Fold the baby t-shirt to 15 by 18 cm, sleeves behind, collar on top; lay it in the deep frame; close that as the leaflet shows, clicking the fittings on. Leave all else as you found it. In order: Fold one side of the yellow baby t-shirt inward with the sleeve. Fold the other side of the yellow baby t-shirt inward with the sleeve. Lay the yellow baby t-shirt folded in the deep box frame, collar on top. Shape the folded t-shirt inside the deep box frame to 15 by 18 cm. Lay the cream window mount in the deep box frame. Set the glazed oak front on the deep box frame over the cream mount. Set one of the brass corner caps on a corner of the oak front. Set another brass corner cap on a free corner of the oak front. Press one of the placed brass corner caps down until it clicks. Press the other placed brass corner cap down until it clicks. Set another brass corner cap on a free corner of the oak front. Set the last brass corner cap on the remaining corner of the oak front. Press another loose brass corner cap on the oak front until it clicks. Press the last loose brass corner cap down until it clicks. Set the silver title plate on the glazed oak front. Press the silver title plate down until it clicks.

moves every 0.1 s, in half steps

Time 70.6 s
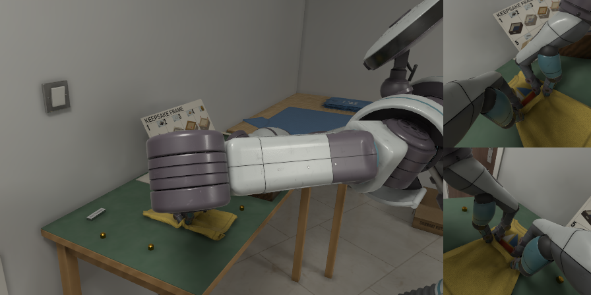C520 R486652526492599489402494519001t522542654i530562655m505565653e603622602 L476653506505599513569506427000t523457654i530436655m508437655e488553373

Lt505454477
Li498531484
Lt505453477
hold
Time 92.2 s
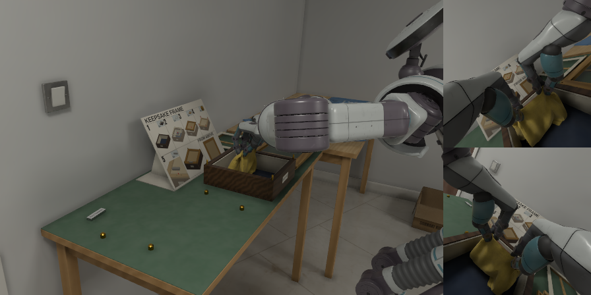C520 R536622606461592506410461516000t522545654i531563655m505559651e653615684 L526623585474592530561540432000t523456654i530436655m504440654e544553438

R508504494 L508504494
R511506495498500497500 L508504494
R511506495 L510506493
R511504495 L508506494499500498500
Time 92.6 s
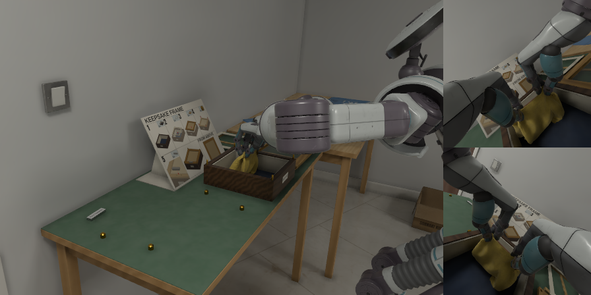C520 R538623605462593505409462516000t522545654i531563655m505559651e654615684 L527624584475592530562539431000t523456654i530436655m504440654e545554437

R509506496499498498500 L508506494
R509506496 L508504494499500498500
R509506496499500498500 L511504495499500498500
R511504495 L509504496499500498500
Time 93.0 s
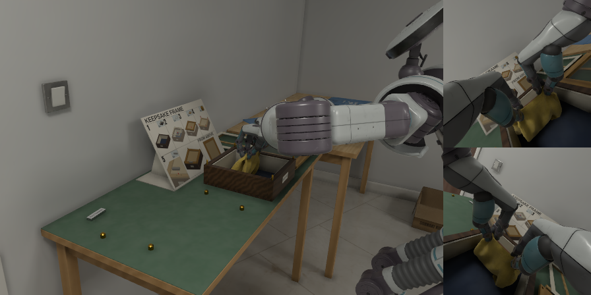C520 R540624604463593504408463516000t522545654i531563655m505559651e655617684 L529625582477593529562537431000t523456654i530436655m504440654e545554437

R509504496500500497500 L508506494499500498500
R509506496499500496500 L508508494498500497500
R508506494 L508506494
R508506494498500497500 L508506494498500497500
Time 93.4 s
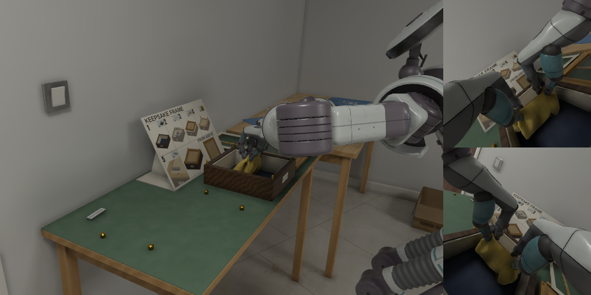C520 R542625603465594504408465517000t522545654i531563655m505559651e655617684 L531626581478593528563536431000t523456654i530436655m504440654e545554436

R509506496498500497500e502496503 L508506494498500497500
R509506496498500497500 L509506496498500497500e501506494
R509506496498500497500 L509506496498500497500
R508506497498500494500 L508508494497500495500
